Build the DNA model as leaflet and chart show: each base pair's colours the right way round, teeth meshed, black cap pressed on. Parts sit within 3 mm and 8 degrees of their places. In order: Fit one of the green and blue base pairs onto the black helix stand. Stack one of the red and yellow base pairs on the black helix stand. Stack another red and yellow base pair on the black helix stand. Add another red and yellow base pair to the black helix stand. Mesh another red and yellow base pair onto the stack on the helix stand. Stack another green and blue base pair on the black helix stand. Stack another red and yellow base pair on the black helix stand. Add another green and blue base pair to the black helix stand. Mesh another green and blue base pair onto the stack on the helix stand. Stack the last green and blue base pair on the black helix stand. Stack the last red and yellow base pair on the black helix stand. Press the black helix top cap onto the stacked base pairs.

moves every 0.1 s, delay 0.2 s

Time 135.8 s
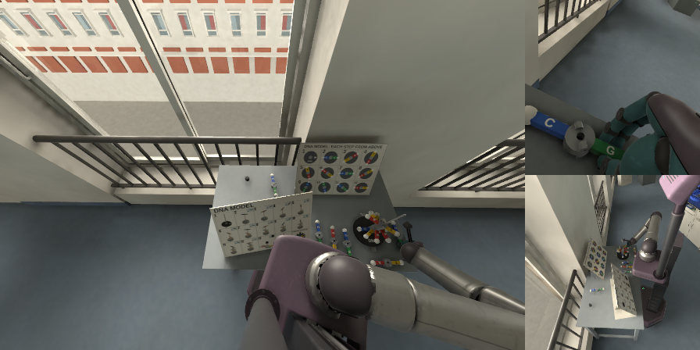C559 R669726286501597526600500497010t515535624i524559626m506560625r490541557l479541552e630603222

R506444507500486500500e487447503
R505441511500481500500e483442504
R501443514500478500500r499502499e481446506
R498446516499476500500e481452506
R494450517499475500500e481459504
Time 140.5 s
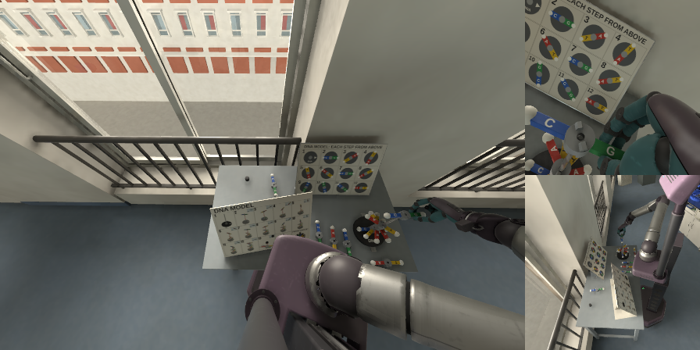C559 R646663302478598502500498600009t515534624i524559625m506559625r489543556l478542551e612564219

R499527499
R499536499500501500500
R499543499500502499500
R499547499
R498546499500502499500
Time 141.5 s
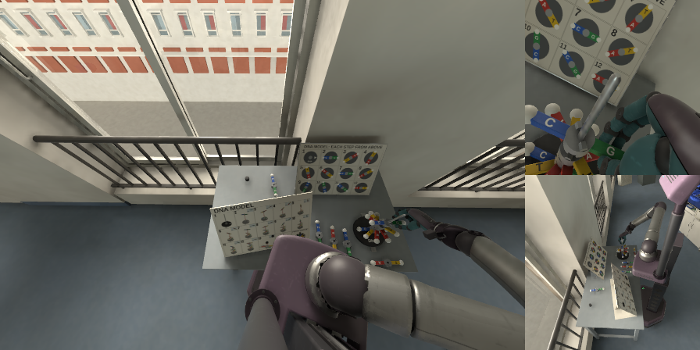C559 R646692301478598503504498600010t515534624i524559625m506559625r489543556l478542551e623582219

R499505500
hold
hold
hold
Rt501508498i499496499m500496499
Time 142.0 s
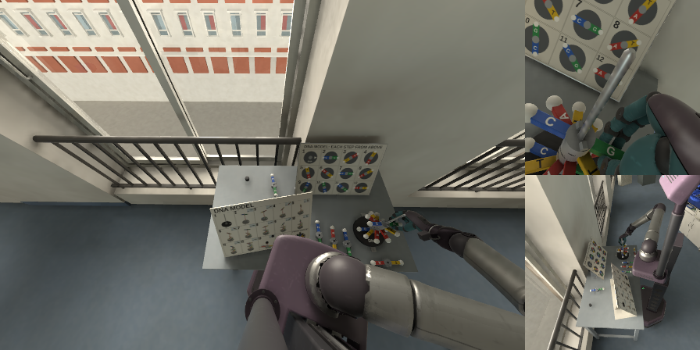C559 R646695301478598503504498600009t515534624i524559625m506559625r489543556l478542551e624585219

Rt500503500i500499500m500499500
Rt500499500i500501500m500501500
Rt500497500i500503500m500503500
Rt500496500i500504500m500504500
Rt500497500m500503500
Rt500497500r500498502l500499502
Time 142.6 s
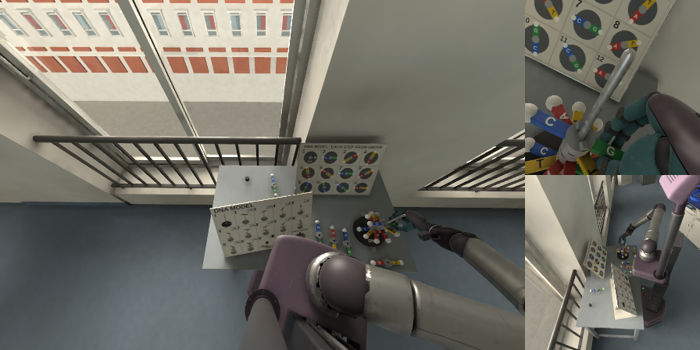C559 R646695301478598503504498600014t515532624i524561625m506561625r489543556l478542551e624584220

Rm500501500r500499504l500499503
Ri499501500r500498507l501498506
Rl500500504
Rr500499503l500500502
Rr500500502l500500502
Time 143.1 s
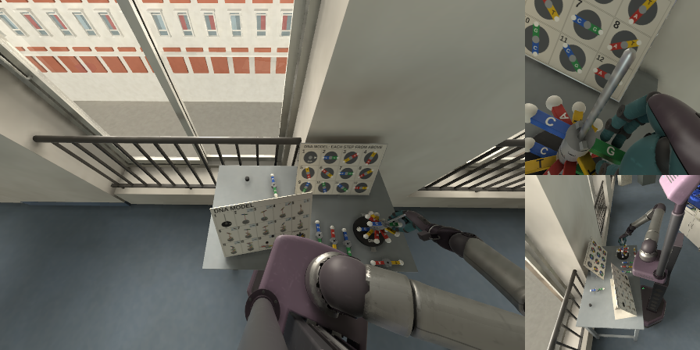C559 R646695301478598503504498600020t515529624i524564625m506564625r490541561l478540555e624584220

R499497500r500500502
R500489500
R503479499r500500502l501500502
R511467497500500499500
R521457493499499497500
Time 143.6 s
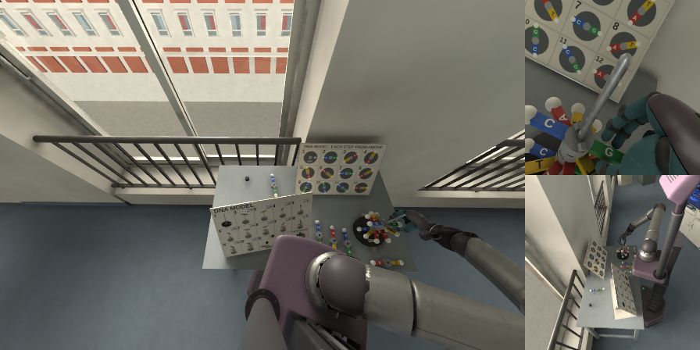C559 R646692301478598503504498600020t515529624i523564625m506564625r490541565l478540558e623582219

R530452490499499496500l500499501
R536450488499498496500
R539450486500498496500
R541450486500498496500
R541450486499498495500l501500500
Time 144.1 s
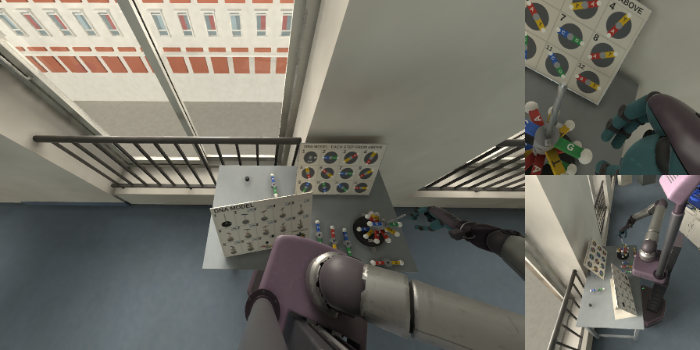C559 R659673297483599502502499600020t515529624i523564625m506564625r490541566l478539560e618572219

R540451486499498495500
R537455487499498496500
R531461488499499497500
R524470491500499497500
R517478493
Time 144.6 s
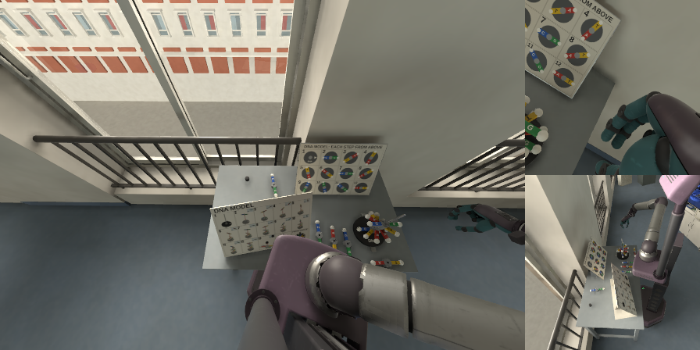C559 R676653292489599500500500600020t515529624i523564625m506564625r490541566l479539560e616568222

R509487496
hold
hold
R499499500
hold
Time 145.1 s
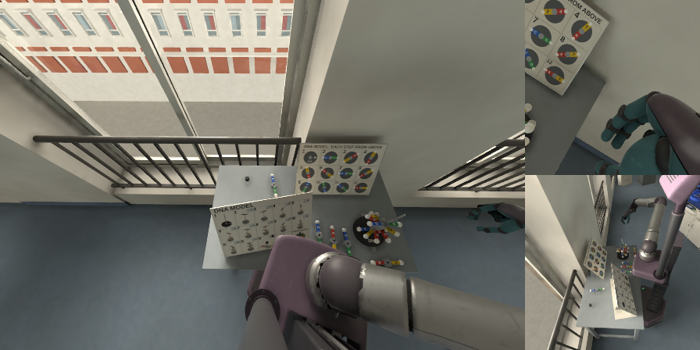C559 R681647290491600500499499600020t515529624i523564625m506564625r490541566l479539560e616568222

hold
B496502500
B486507500
B472514500
R496497497500500499500 B460520501
B453523501
B451524500
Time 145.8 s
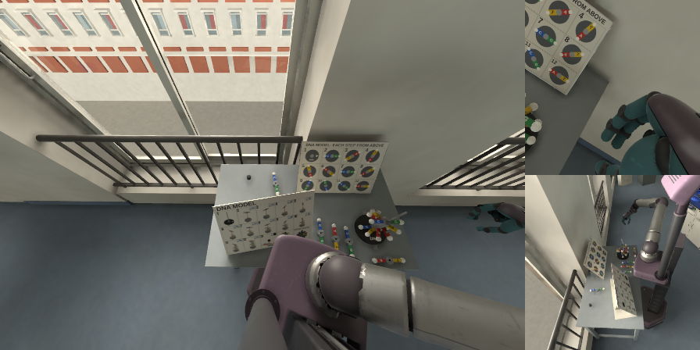C559 R680648289491600500499500600020t515529624i523564625m506564625r490541566l479539560e612567219

B456522500
B465518501
B478511501
hold
hold
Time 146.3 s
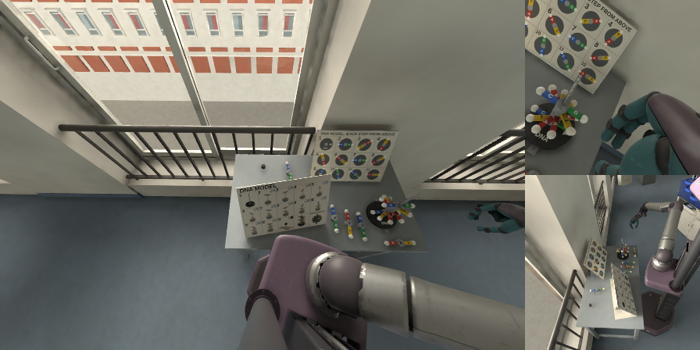C559 R682647290492600500499499600020t515529624i523564625m506564625r490541566l479539560e617568223

hold
hold
hold
hold
hold
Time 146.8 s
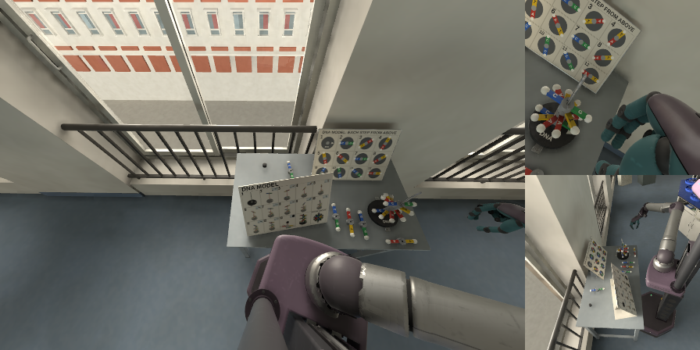C559 R681648290491600500499500600020t515529624i523564625m506564625r490541566l479539560e616568222

hold
R499501500
R499509500
R499520500
R499535499
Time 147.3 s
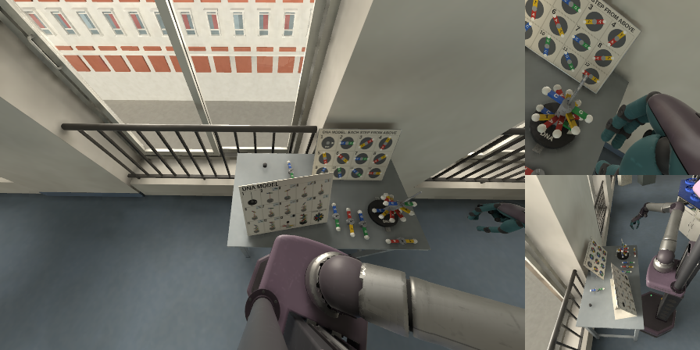C559 R681648290491600500499500600020t515529624i523564625m506564625r490541566l479539560e616568222

R499547499
R499557499
R498562500
R498564499
R499564499
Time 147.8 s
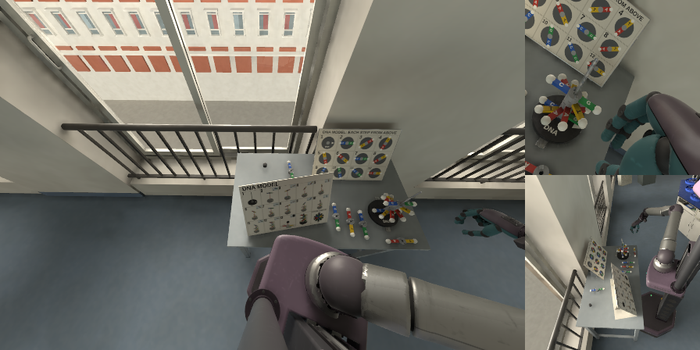C559 R681666290491600500499500600020t515529624i523564625m506564625r490541566l479539560e622578222

R499564499
R499565500
R499565500
R499563499
R499557499
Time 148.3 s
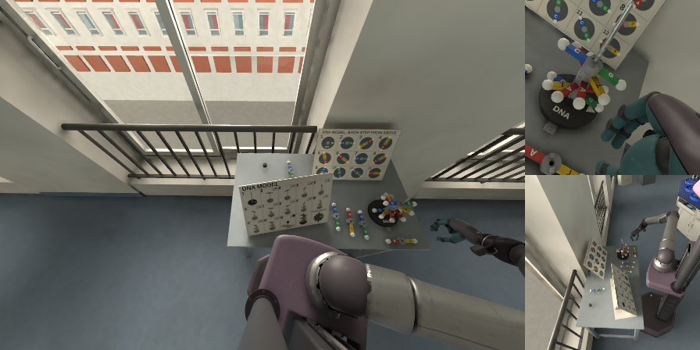C559 R681694290491600500499500600020t515529624i523564625m506564625r490541566l479539560e629596223

R498549500
R499538500
R499528499
R499516499
hold
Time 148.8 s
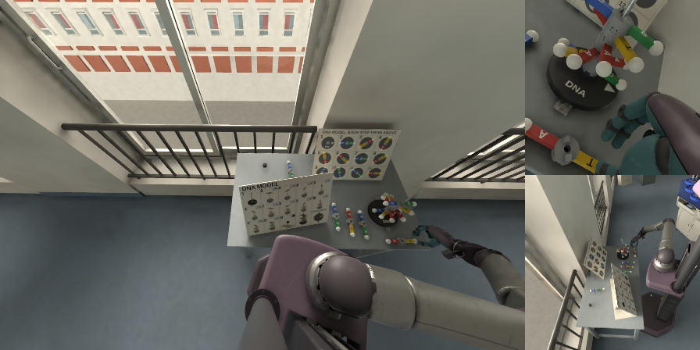C559 R681716290491600500499500600020t515529624i523564625m506564625r490541566l479539560e631611225

hold
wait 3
R500499500
R500498500
hold
hold
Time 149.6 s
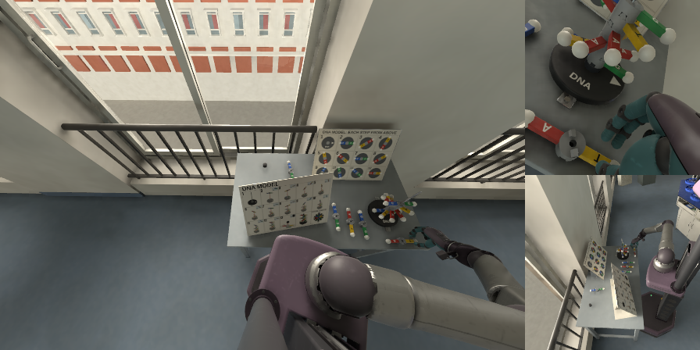C559 R682719289491600500499500600020t515529624i523564625m506564625r490541566l479539560e631612226

R498510499
R498521499
R498525499
R499521500
R499512500
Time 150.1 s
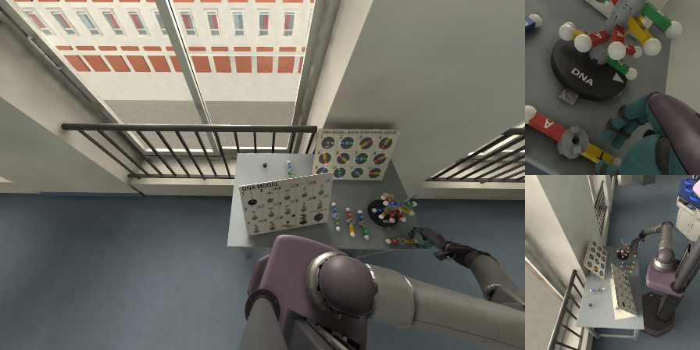C559 R681724289491600500499500600020t515529624i523564625m506564625r490541566l479539560e632617227

hold
hold
Rt500505500i500495500m500495500
hold
Rt500505500i500495500m500495500
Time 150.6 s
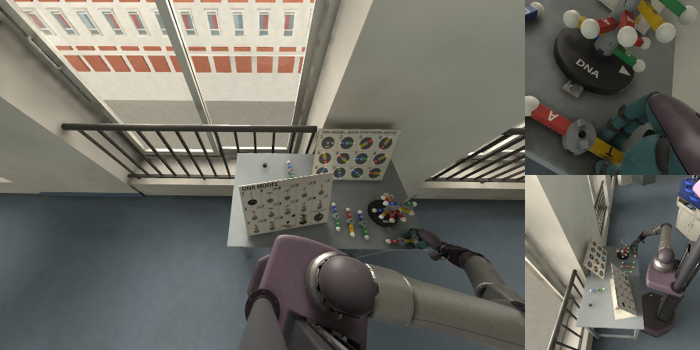C559 R681727289491600500499500600019t515529624i523564625m506564625r490541566l479539560e632619227

Rt500505500i500495500m500495500
Rt500500499i500495500m500499500
Rt501504498i500498499m500498498
Rt501509497i499497498m500497498r500500498l500500498
Rt502513496m500495497r500500497l501500497
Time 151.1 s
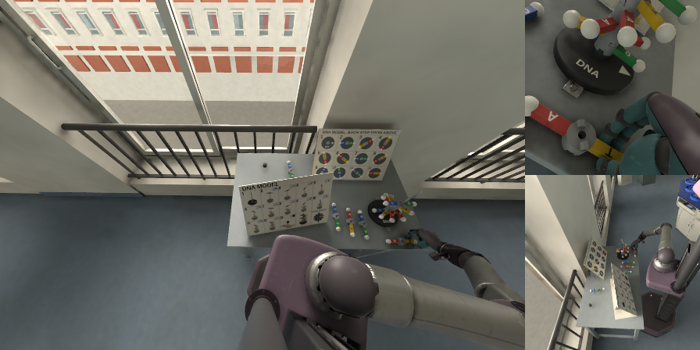C559 R681727289491600500499500600012t515532624i524558626m506559626r490541566l479539560e632619227

Ri499497499
Ri499495498m500495498r500500497l501501497
Rt501510497r500500497
Rl500500498
Rr500500497l500500498
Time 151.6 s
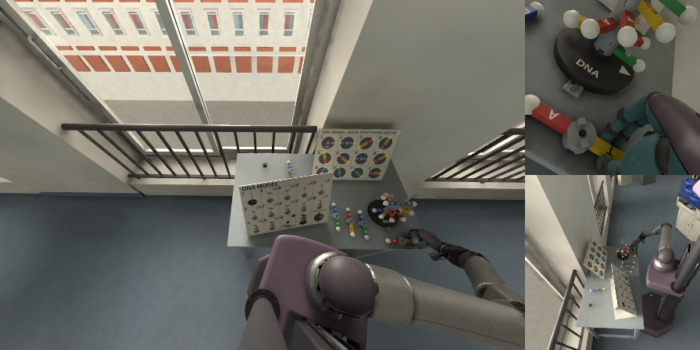C559 R681727289491600500499500600010t515534624i523559625m506559625r490541562l479540556e632619227

hold
Rr500501497l500501498
R499494499
R499484499
R499469501500499500500t500510497r500501498l500501498
R500455504500497500500
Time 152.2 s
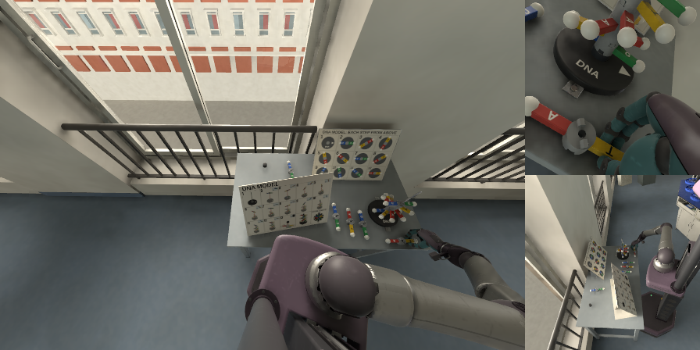C559 R681726289491600500499500600010t515534624i523559625m507559625r490541558l478540553e632618227

R500444508500494500500
R499438511500491500500
R499435515500488500500e497464507
R497435519500487500500
R496436523500487500500
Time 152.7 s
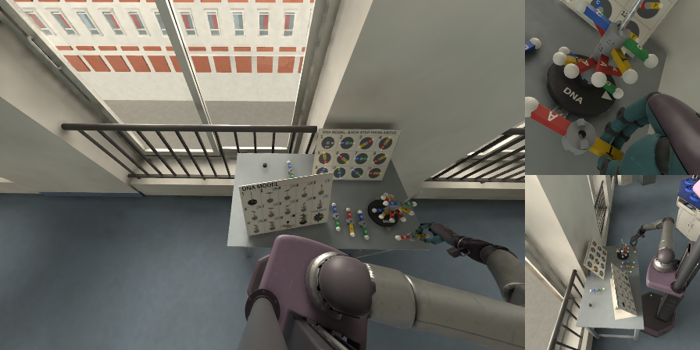C559 R682703293492600499490500599010t515534624i523559625m507559625r490542556l478541551e631602227

R493438527500486500500
R491439531500486500500
R489441532500486500500
R487442534500486500500
R486444536501486500500
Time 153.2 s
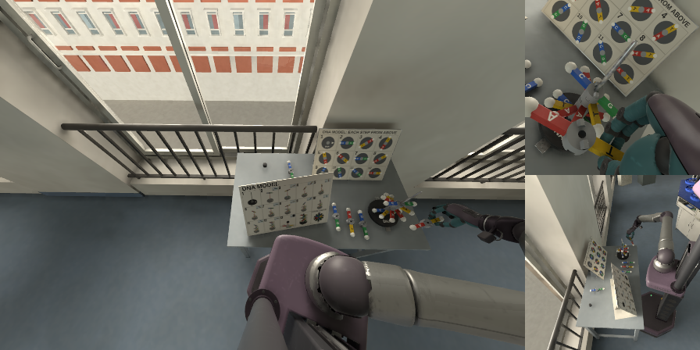C559 R679676304493600498470500595010t515534624i523559625m507559625r490542556l478541551e629589235

R486445538501486500500
R485447540501486500500
R485452540500487500500
R486460539500489500500
R487470534500491500500
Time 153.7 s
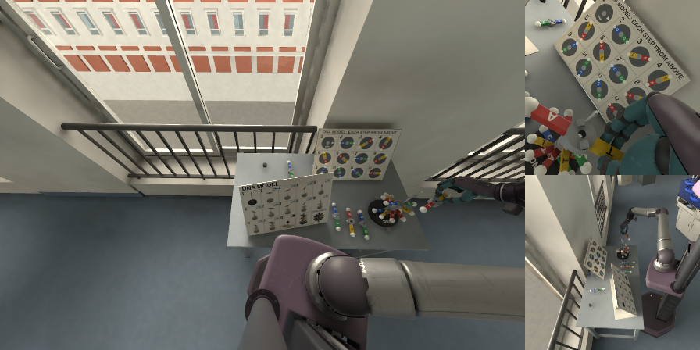C559 R674654321494600497451499587010t515534624i523559625m507559625r490542556l478541551e627581247

R490478526500494500500
R492486517500496500500
hold
hold
R499498500
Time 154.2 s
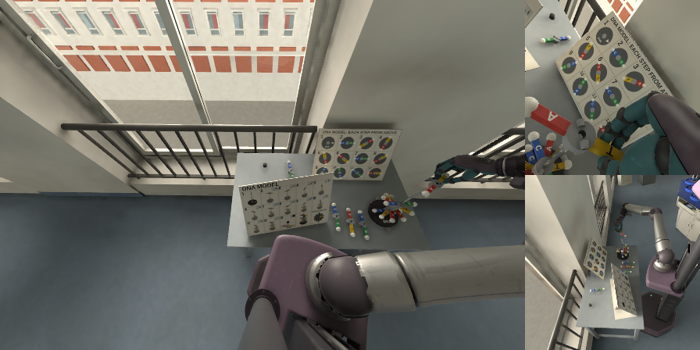C559 R670645331494600496443500582010t515534624i523559625m507559625r490542556l478541551e626580256

hold
hold
R499511497502500498500
R499523495503501497500
R499530495503501497500
R499529497
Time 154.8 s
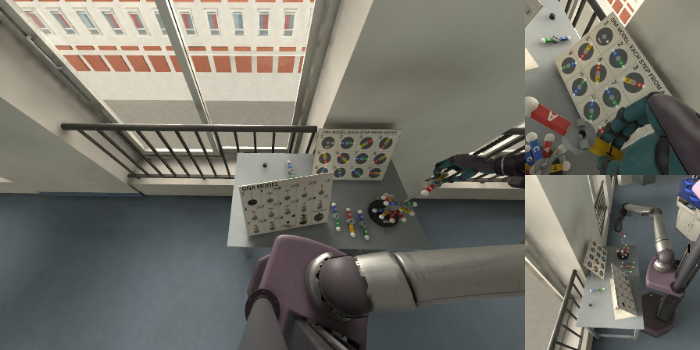C559 R671648331495600498443499582010t515534624i523559625m507559625r490542556l478541551e627581254

R498524499
R498519499
R498514499
R499512499
R498511499
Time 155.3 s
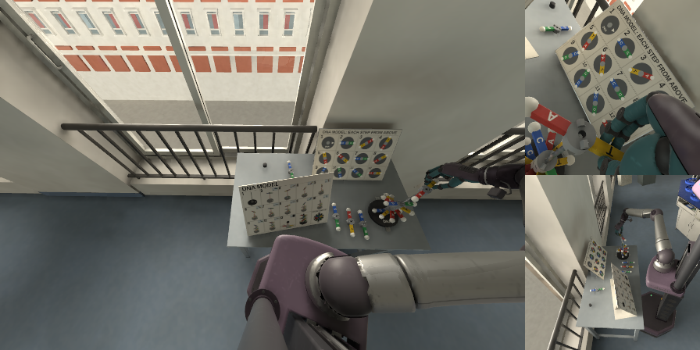C559 R671658331497600499443499582010t515534624i523559625m507559625r490542556l478541551e628584253

R498511499e504509498
R498507499
hold
hold
hold
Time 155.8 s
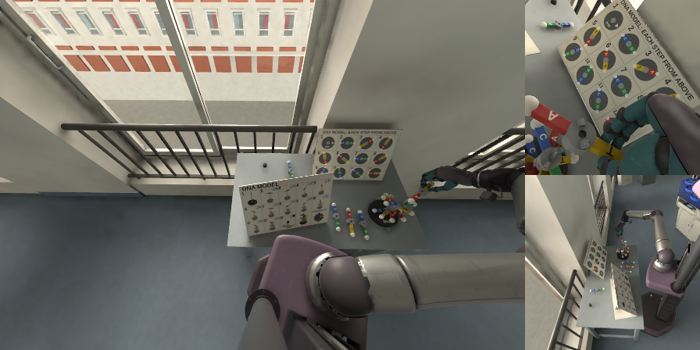C559 R670663331497600499443499582010t515534624i523559625m507559625r490542556l478541551e629587252

hold
hold
R499506500
R499513500
R499523500
R499530499
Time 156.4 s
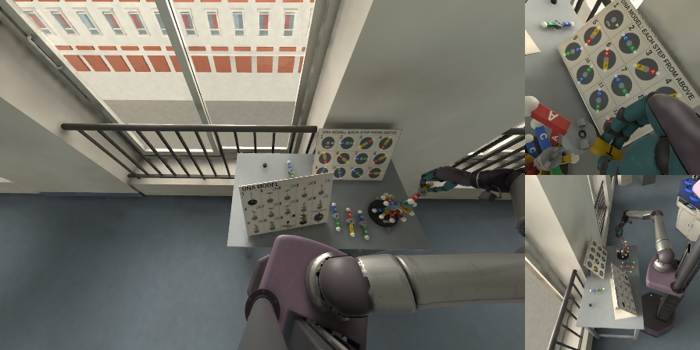C559 R670665331497600499443499582010t515534624i523559625m507559625r490542556l478541551e630588252

R499537499
R499540499
R499538500
R498534500
R498528499
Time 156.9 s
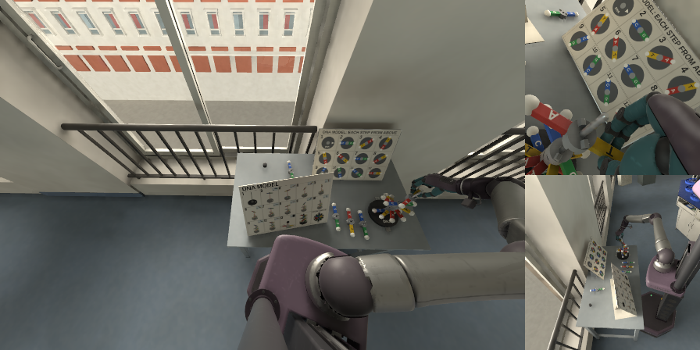C559 R671680331497600499443499582010t515534624i523559625m507559625r490542556l478541551e632596254

R498523499
R499515499
R499510499
hold
hold
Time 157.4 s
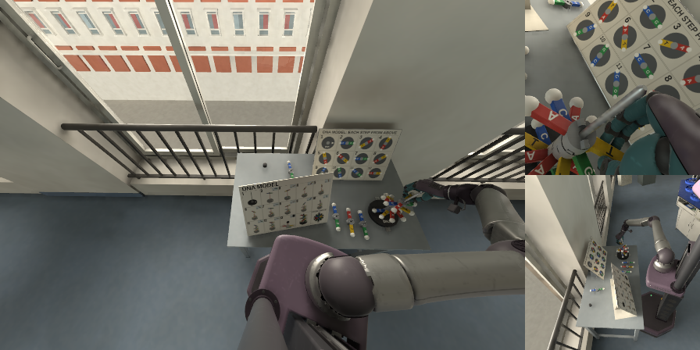C559 R670689330497600499443499582010t515534624i523559625m507559625r490542556l478541551e633602255

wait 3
Rt500505499i500498500m500497499
Rt499500500i500499500m500499500
Rt500498500i500502500m500502500
Rt500496500i500504500m500504500
hold
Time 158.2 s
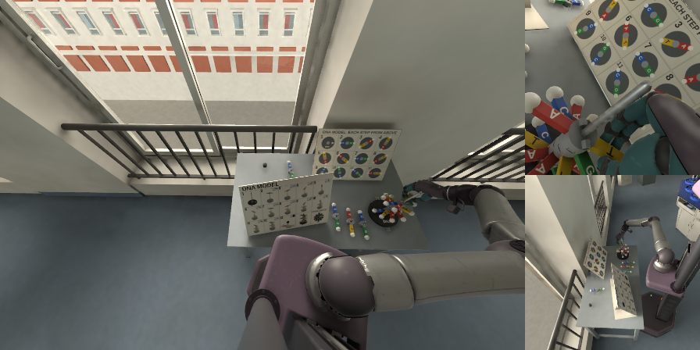C559 R670690330497600499443499582011t515533624i524559625m507559625r490542556l478541551e633602255

Rt500498500m500504500r500500501
Rr500498503l501498503
Rt500499500i500501500r500499506l501498505
Ri500501500l500499504
Rr500500503l500500502
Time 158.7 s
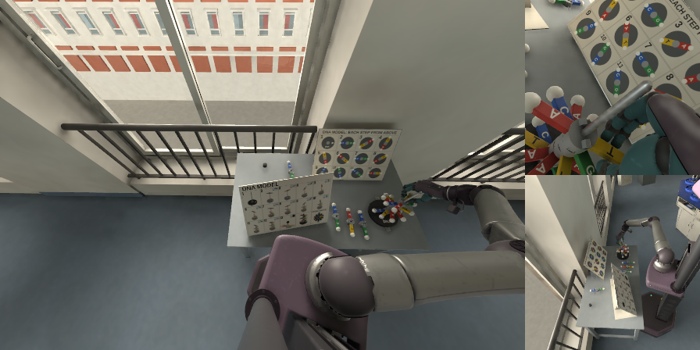C559 R670690330497600499443499582019t515530624i524563625m507564625r490541558l478540552e633602255

Ri500501500r500500502l500500502
R499498500r500500502
R499493500
R501484501r500500502l500500502
R500476507498502499500r500500502
R498471515494505496500
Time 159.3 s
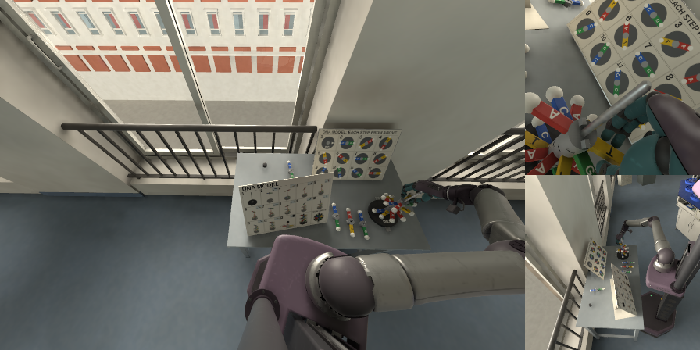C559 R670689331497600499443499582020t515529624i524565625m507565625r490541564l478539557e633601255

R490473524490509494500r500500502l501500501
R482479529487513493500l501500501
R473486530486516493500
R467493529486517494500
R462498526486518495500
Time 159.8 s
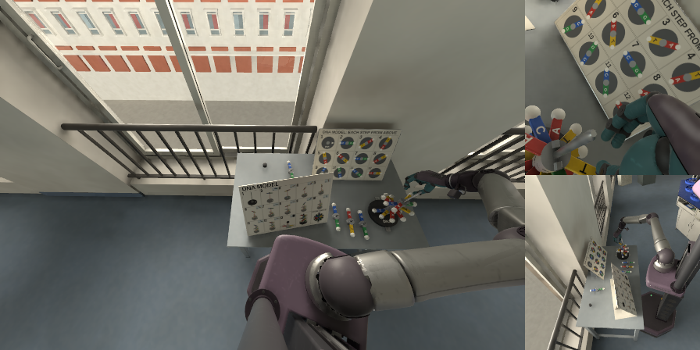C559 R668679338502599487453512588021t515529624i524565625m507565625r490541566l479539559e628588263

R459502524487519496500
R456505522487520497500
R454508521488520497500
R452511520489521498500
R451512519490521499500e473488537
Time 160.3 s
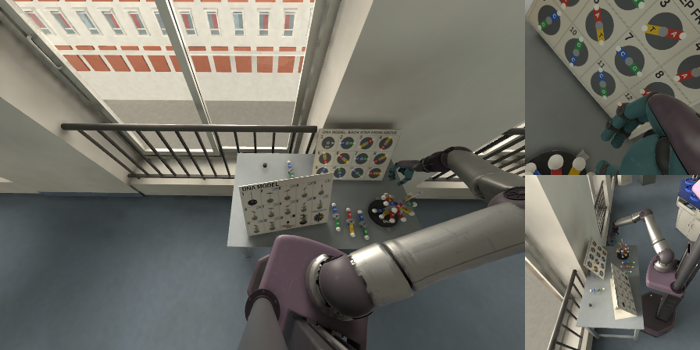C559 R652679349502594467480533592021t515529624i524565625m507565625r490541566l479539559e618575279

R449513518491522500500
R449514518492522501500
R448515518494523501500
R447516517496523501500
R446516516498524501500
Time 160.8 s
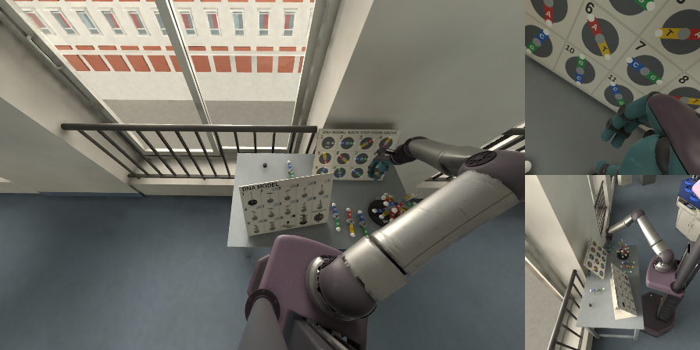C559 R630685356489589455509546588021t515529624i524565625m507565625r490541566l479539559e606571294

R446515516499524501500
R447515516501524501500
R447516515502523500500
R448516513504523498500
R448516512505523497500
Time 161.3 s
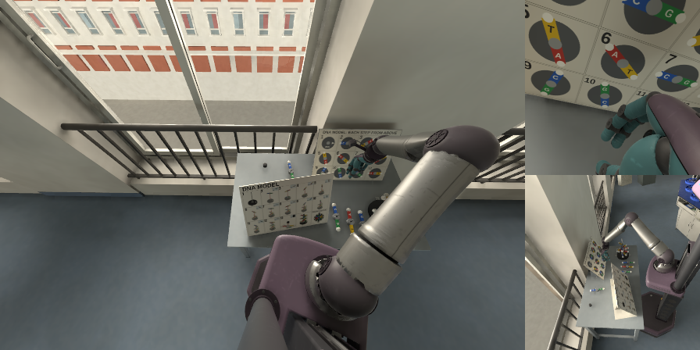C559 R609691363474587458535549580021t515529624i524565625m507565625r490541566l479539559e595569303

R449515512506523496500
R450515511506522495500
R452516509507522493500
R453516508507522492500
R454517507507521491500
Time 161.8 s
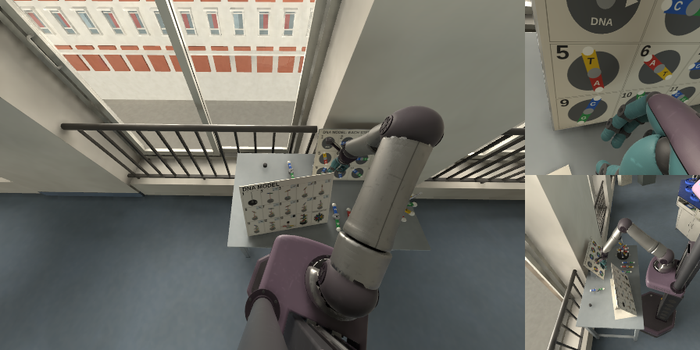C559 R585699370466591477565541565021t515529624i524565625m507565625r490541566l479539559e567567317

R455517506507520490500
R457518506507520489500
R458519508507520489500
R458519509506520488500
R458520510506519487500
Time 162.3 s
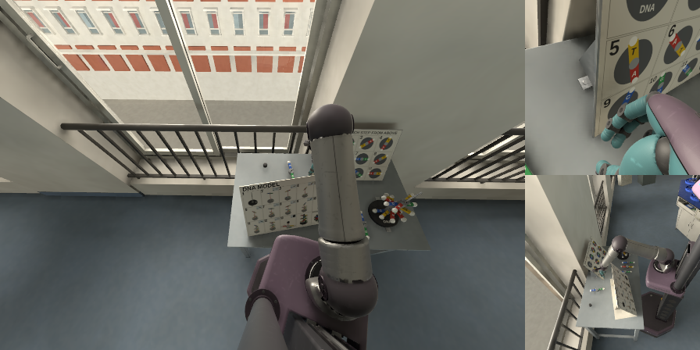C559 R566707374475597495586524544021t515529624i524565625m507565625r490541566l479539559e526578322

R461519510505518487500
R465518509504516489500
R472515507503513491500
R479512505502510493500
R487508503501507495500
